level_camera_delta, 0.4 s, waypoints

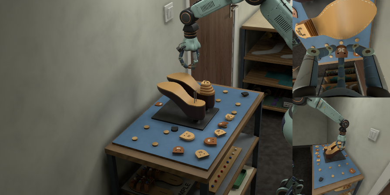R 163 783 1785, 0 100 -1, -32 1 95, 30, tips 0 -23 146, 20 12 146, -20 12 146. Base. Camera 1001, -3 47 88, 100 7 0

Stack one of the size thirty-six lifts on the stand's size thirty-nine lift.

R526500450499421500485t500508497i488493495m511494495 B500500500
